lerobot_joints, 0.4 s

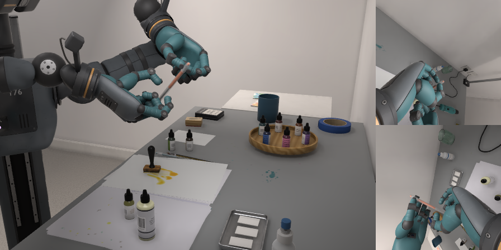R joints 108 -1 -89 83 -92 26 -25, 404 304 295, -20 98 9, 65 20 -73, 15, tips 18 26 106, 17 68 108, 7 43 74, -10 40 66, -21 39 59. L joints 10 107 27 117 85 -71 144, 456 319 337, 80 -47 -36, -30 -84 45, 0, tips 21 -37 107, 19 -55 107, 7 -43 65, -10 -40 58, -21 -38 54. Torso joints 544. Camera 1082 43 470, -86 39 -33, 41 91 0
{"right_j1.pos": 108.1, "right_j2.pos": -0.7, "right_j3.pos": -89.2, "right_j4.pos": 83.2, "right_j5.pos": -91.8, "right_j6.pos": 25.9, "right_j7.pos": -25.3, "right_grip.pos": 15, "right_thumb_x.pos": 17.6, "right_thumb_y.pos": 26.1, "right_thumb_z.pos": 106.4, "right_index_x.pos": 17.1, "right_index_y.pos": 67.9, "right_index_z.pos": 108.0, "right_middle_x.pos": 6.6, "right_middle_y.pos": 43.3, "right_middle_z.pos": 74.1, "right_ring_x.pos": -9.6, "right_ring_y.pos": 40.3, "right_ring_z.pos": 65.6, "right_little_x.pos": -21.3, "right_little_y.pos": 39.2, "right_little_z.pos": 59.4, "left_j1.pos": 9.7, "left_j2.pos": 107.0, "left_j3.pos": 27.3, "left_j4.pos": 116.8, "left_j5.pos": 85.2, "left_j6.pos": -71.4, "left_j7.pos": 143.9, "left_grip.pos": 0, "left_thumb_x.pos": 20.6, "left_thumb_y.pos": -36.9, "left_thumb_z.pos": 106.6, "left_index_x.pos": 18.8, "left_index_y.pos": -54.9, "left_index_z.pos": 107.3, "left_middle_x.pos": 6.7, "left_middle_y.pos": -43.5, "left_middle_z.pos": 65.1, "left_ring_x.pos": -9.9, "left_ring_y.pos": -40.5, "left_ring_z.pos": 58.1, "left_little_x.pos": -20.9, "left_little_y.pos": -37.8, "left_little_z.pos": 53.8, "t1.pos": 543.7}

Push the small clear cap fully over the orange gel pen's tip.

{"right_j1.pos": 107.6, "right_j2.pos": 1.7, "right_j3.pos": -89.1, "right_j4.pos": 85.2, "right_j5.pos": -91.3, "right_j6.pos": 26.0, "right_j7.pos": -26.4, "right_grip.pos": 15, "right_thumb_x.pos": 17.0, "right_thumb_y.pos": 25.8, "right_thumb_z.pos": 105.9, "right_index_x.pos": 16.9, "right_index_y.pos": 68.1, "right_index_z.pos": 107.3, "right_middle_x.pos": 6.6, "right_middle_y.pos": 43.4, "right_middle_z.pos": 73.3, "right_ring_x.pos": -9.6, "right_ring_y.pos": 40.3, "right_ring_z.pos": 65.7, "right_little_x.pos": -21.1, "right_little_y.pos": 39.3, "right_little_z.pos": 59.4, "left_j1.pos": 5.7, "left_j2.pos": 109.4, "left_j3.pos": 25.4, "left_j4.pos": 111.6, "left_j5.pos": 86.3, "left_j6.pos": -71.2, "left_j7.pos": 138.6, "left_grip.pos": 0, "left_thumb_x.pos": 21.3, "left_thumb_y.pos": -59.1, "left_thumb_z.pos": 90.7, "left_index_x.pos": 23.7, "left_index_y.pos": -34.8, "left_index_z.pos": 91.9, "left_middle_x.pos": 6.7, "left_middle_y.pos": -43.5, "left_middle_z.pos": 65.9, "left_ring_x.pos": -10.0, "left_ring_y.pos": -40.7, "left_ring_z.pos": 57.6, "left_little_x.pos": -20.3, "left_little_y.pos": -37.7, "left_little_z.pos": 54.0, "t1.pos": 543.8}
